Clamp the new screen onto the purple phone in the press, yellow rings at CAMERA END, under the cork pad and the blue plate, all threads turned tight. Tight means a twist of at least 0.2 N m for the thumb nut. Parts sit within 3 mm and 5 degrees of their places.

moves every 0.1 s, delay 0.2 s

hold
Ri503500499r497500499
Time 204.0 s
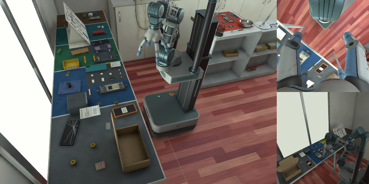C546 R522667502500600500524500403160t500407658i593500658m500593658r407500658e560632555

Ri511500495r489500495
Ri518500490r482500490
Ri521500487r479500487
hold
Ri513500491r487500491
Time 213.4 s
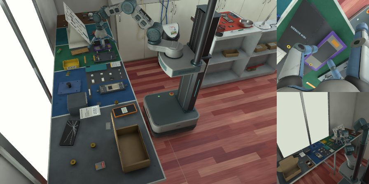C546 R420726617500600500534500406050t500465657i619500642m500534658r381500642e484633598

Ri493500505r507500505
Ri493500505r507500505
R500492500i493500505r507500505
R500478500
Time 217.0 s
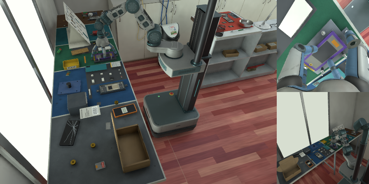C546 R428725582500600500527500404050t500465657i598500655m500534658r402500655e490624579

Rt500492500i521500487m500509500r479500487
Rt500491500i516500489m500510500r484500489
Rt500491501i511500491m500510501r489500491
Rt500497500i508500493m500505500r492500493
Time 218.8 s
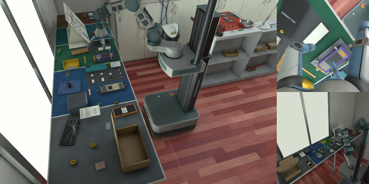C546 R424715604500600499531500405071t500455657i624500638m500545657r376500638e490625591

R490501557500497500500
R491502552500497500500
R492503544501498501500
R493506532501498501500
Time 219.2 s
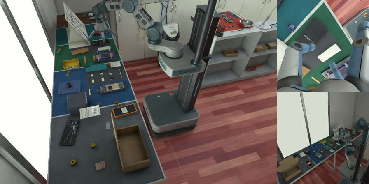C546 R420715628500600499535499406071t500455657i624500638m500545657r376500638e485633604

R496509521
R497507510
hold
hold
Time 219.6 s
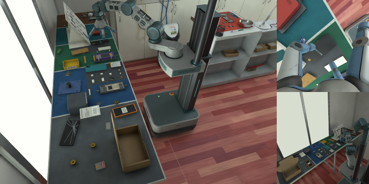C546 R417718643500600500538500408071t500455657i624500638m500545657r376500638e482642613

hold
hold
hold
hold
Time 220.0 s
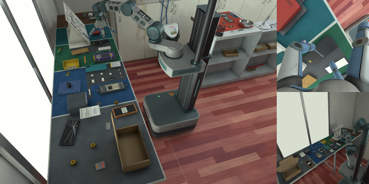C546 R417718644500600500538500407071t500455657i624500638m500545657r376500638e482643613

R500500499
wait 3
R501509500
R502519500
R503522501
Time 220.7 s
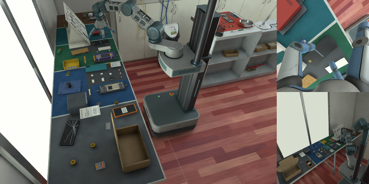C546 R417718643500600500538500407071t500455657i624500638m500545657r376500638e482643613

R502518501
R501513500
R500508499
R500504500
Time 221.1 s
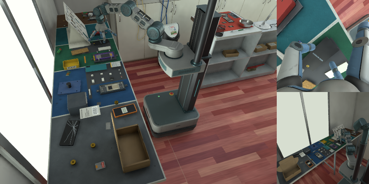C546 R418726644500600500538500407071t500455657i624500638m500545657r376500638e481644614

R500501500
hold
hold
Rt500505500m500495500
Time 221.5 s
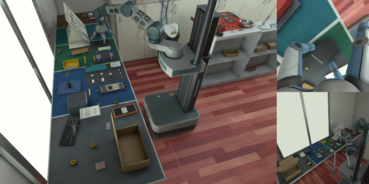C546 R418728644500600500538500407071t500455657i624500638m500545657r376500638e481645614

hold
Rt500505500
Rt500505500m500496500
Rt500505500m500496500
Rt500505500m500496500
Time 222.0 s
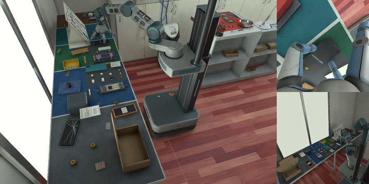C546 R418728643500600500538500407061t500460657i624500638m500540657r376500638e481645614

Rt500505500m500496500
Rt500505500m500496500
Rt500505500m500496500
Rt500505500m500496500
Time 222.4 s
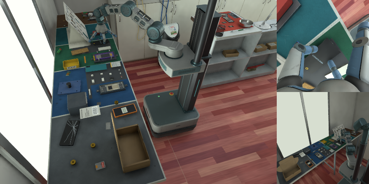C546 R418728644500600500538500407051t500466657i624500638m500536657r376500638e481645614

Rt500499500m500496500
Rt500503499i499500501m500496499r501500501
Rt500504498i494500505m500494498r506500505
Rt500505498i493500506r507500506
Ri493500506r507500506
Ri493500505r507500505
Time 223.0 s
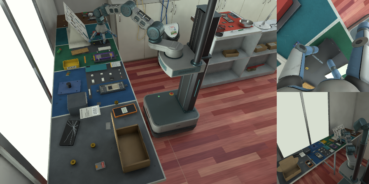C546 R418728643500600500538500407047t500468658i623500639m500534658r377500639e481644614

Ri493500505r507500505
Ri493500505r507500505
Ri494500504r506500504
R500498500
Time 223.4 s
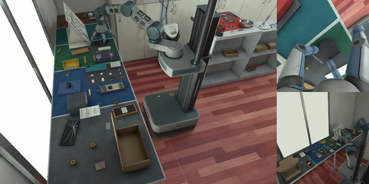C546 R418728644500600500538500407047t500468657i614500646m500534657r386500646e481645614

R500486499i496500502r504500502
R501471496500500500500
R505467480500501500500
R510472463500502500500
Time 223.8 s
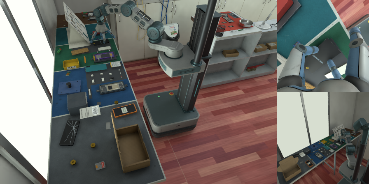C546 R418726643500600500538500407047t500468657i608500650m500534658r392500650e481644613

R513483449500502500500
R515492444500503500500
R516498442500503499500
R517500441500503499500
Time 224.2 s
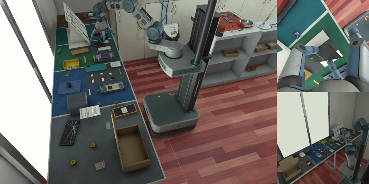C546 R421715630499600500536500407047t500468657i606500651m500534658r394500651e487632605

R517500441499503499500
R516500443499503499500
R514500449
R512502456500502500500t500503500m500496499
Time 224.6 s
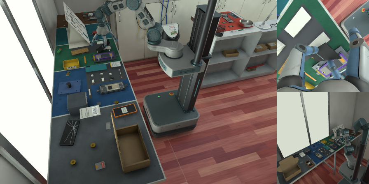C546 R428715606499600500531501405047t500468657i606500651m500534658r394500651e493623591

R509504467
R506506477t500501502i518500487m500499502r482500487
R503505488499501499500t500502501m500499501
R501502496t500503501m500498501
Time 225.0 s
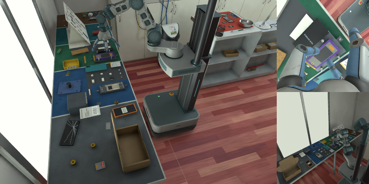C546 R433715587499600500528501404036t500473656i606500651m500528656r394500651e498619582

Rt500505500m500496500
Rt500505500
R500500500t500505500m500496500
Rt500505500m500496500
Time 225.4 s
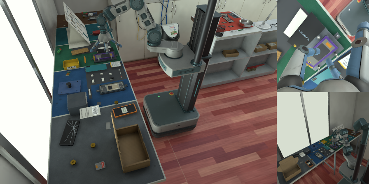C546 R434717584500600500527500404031t500476658i624500639m500526657r376500639e498619580

Rt500505500m500496500
Rt500505500m500496500
Rt500505500m500496500
Rt500505500m500496500
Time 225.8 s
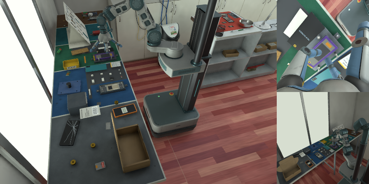C546 R434717584500600500527500404020t500482658i624500638m500522657r376500638e498619580

Rt500505500m500496500
Rt500505500m500496501
Rt500505500m500496501
Rt500504500m500495500
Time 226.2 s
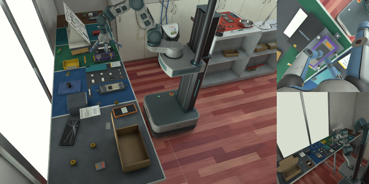C546 R433717584500600500527500404010t500489658i624500638m500517657r376500638e498619580

Rt500499500m500498500
R496498511t500480501m500512500
R491495526500501500500t500471500m500525500
R486496540500502500500t500477500m500525500
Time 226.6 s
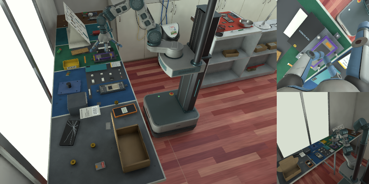C546 R433717584500600500527500404001t500493658i624500638m500513658r376500638e498619580

R484499545500502500500t500484499
R485503540501502500500
R489507530
R494507517
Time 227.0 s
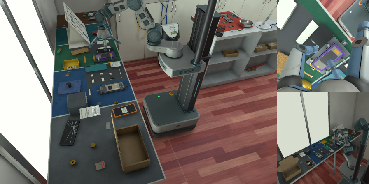C546 R429715598500600500526499403052t500465658i624500638m500537658r376500638e494622587

hold
R500500501
hold
hold
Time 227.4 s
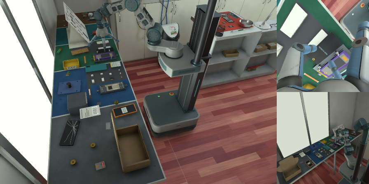C546 R425718607501600500525500403060t500461658i624500638m500540658r376500638e490625592

R501505499498501500500
R502509499496501500500
R501513500495500499500
R500514500496500499500
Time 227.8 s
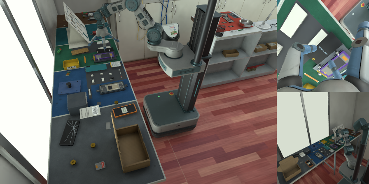C546 R426718606500600499524499403060t500461658i624500638m500540658r376500638e490625592

R500515499
R501514499498500500500
R501510499
R500507500
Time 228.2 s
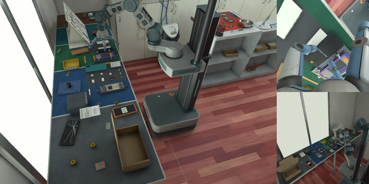C546 R426724606502600494524494403060t500461658i624500638m500540658r376500638e488628595

hold
R500501499
R500500500
hold
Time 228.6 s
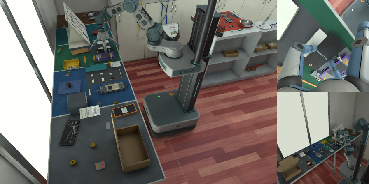C546 R426727606502600493524493403060t500461658i624500638m500540658r376500638e487629596

hold
Rt500505500m500494500
hold
Rt500505500m500494500
Rt500505500m500494500
Rt500505500m500494500
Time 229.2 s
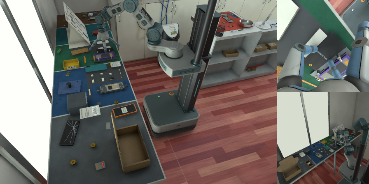C546 R426727606501600493524493403051t500465658i624500638m500535658r376500638e487629595

Rt500501500m500494500
Rt500503499m500497499
Rt500506498i496500503m500492497r504500503
Ri494500506r507500506
Ri493500506
Rt500506498i493500505r507500505
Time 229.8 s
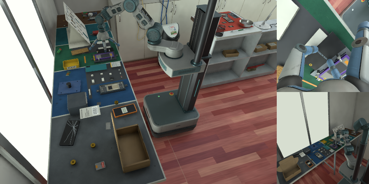C546 R426727606501600493524493403047t500466658i624500639m500532658r376500639e487629596

Ri494500505r507500505
Ri493500505r507500505
Ri493500505r505500504
R500497500i497500502r505500504
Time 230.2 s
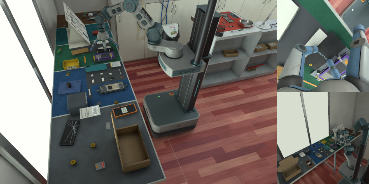C546 R426727606501600493524493403047t500467658i615500645m500532658r385500645e487629596

R500493500501500500500i498500501r504500503
R500488500502500500500i498500501
R500486499503500501500
R500485499504500501500i497500501
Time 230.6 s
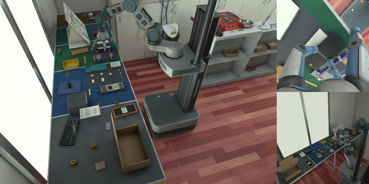C546 R426726606501600493524493403047t500467658i610500649m500533658r391500650e488628595

R500485499504500501500
R500488499
R500492500502500500500
R500496501
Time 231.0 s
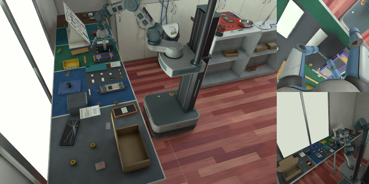C546 R426720606500600498524498403047t500467658i607500650m500533658r392500651e490625592

hold
hold
hold
hold
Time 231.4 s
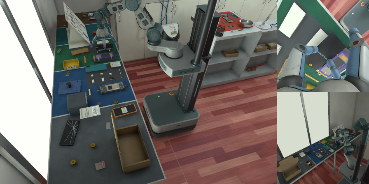C546 R426718606500600500524500403047t500467658i606500651m500533658r392500651e491625591

R501494486500499500500
R502489470
R504491456500498500500
R504497452
R503503459500499500500
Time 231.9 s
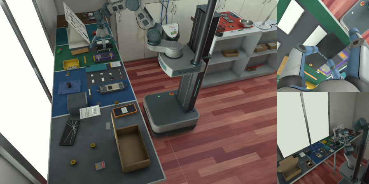C546 R426716600500600500525500403047t500467658i606500651m500533658r392500651e492623588

R502506470500499500500
R502505485
R501502495
hold
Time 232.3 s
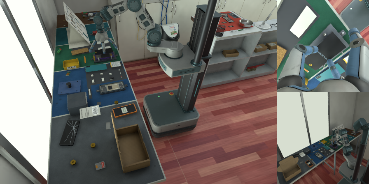C546 R428716583500600500527500404047t500467658i606500651m500533658r392500651e494621580

hold
hold
R500506501
R500513501
R500515500
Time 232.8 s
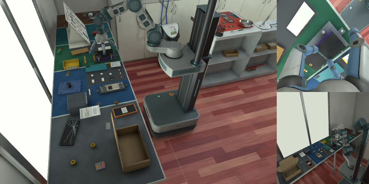C546 R428716582500600500527500404047t500467658i606500651m500533658r392500651e493621579

R500513500
R501510500
R501508500
R500505500
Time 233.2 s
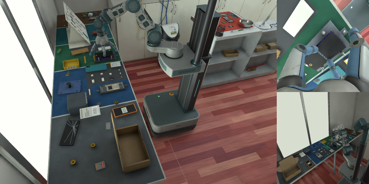C546 R428722582500600500527500404047t500467658i606500651m500533658r392500651e491623580

R500503500
R500502500
hold
hold
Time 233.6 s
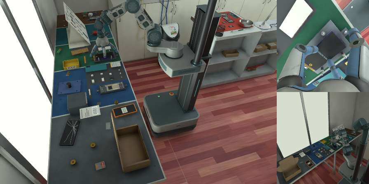C546 R428724582500600500527500404047t500467658i606500651m500533658r392500651e490623580

R500499500t500504498i502500499m500493497r498500499
Rt500499499i509500495m500500498r492500494
R500498500t500493499i512500492m500507499r489500492
Rt500491500i511500492m500509500r489500492
R500498500i511500491r490500491
Ri507500494
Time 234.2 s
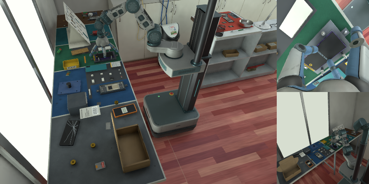C546 R428724582500600500527500404049t500465657i613500647m500533657r386500647e491623580

Ri505500496
hold
hold
R499487501t500497500m500504500
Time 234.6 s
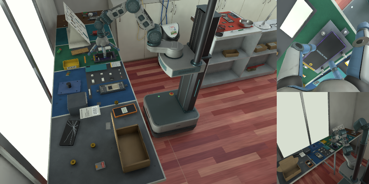C546 R428724582500600500527500404064t500458657i624500638m500541658r376500639e491623580

R497474506
R490472519500499500500
R483478531500498500500
R480485536
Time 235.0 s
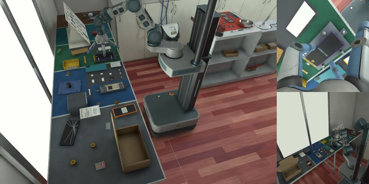C546 R427717584500600500527500404070t500455657i624500638m500544658r376500638e492622580

R482490534500499500500
R486493528500499500500
R489495522500499500500
R493497512
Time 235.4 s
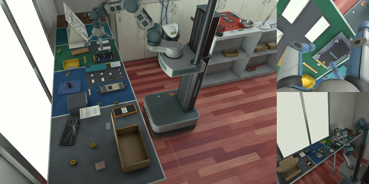C546 R420711598500600500529500404071t500455657i624500638m500545658r376500638e489625587

R497499504
hold
hold
B504500501
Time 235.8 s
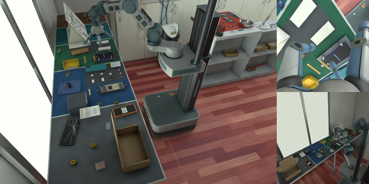C546 R417710602500600500530500405071t500455657i624500638m500545658r376500638e486628590

B515500504
B530500509
R498502499 B543501513
B552501516
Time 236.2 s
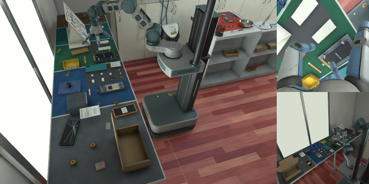C546 R413710600499600500530500405071t500455657i624500638m500545658r376500638e484628589

B556501516
B554501515
B547501513
B536500509
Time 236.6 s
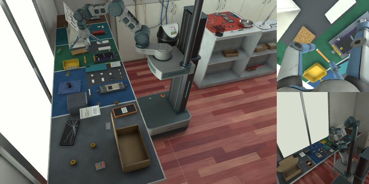C546 R390710586500600500535500406071t500455657i624500638m500545658r376500638e463628578

B522500505
hold
hold
hold
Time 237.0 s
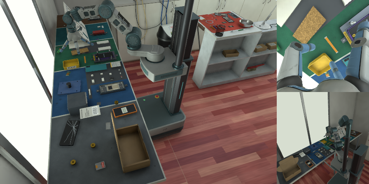C546 R376710577500600500537500407071t500455657i624500638m500545658r376500638e447628570

hold
hold
hold
R494503516500499500500
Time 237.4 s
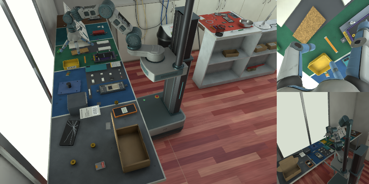C546 R377710577500600500537500407071t500455657i624500638m500545658r376500638e447628570

R488507533
R484511546500499500500
R483512545500498500500
R486513536
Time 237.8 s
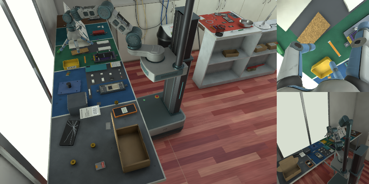C546 R374712586500600500538500408071t500455657i624500638m500545658r376500638e444631574

R491514525
R496509512500499501500
R499503504
hold
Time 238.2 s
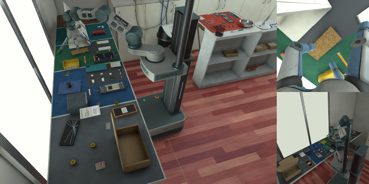C546 R369717600501600500540499408071t500455657i624500638m500545658r376500638e438641582

hold
R498510499
R497519499
R497522499
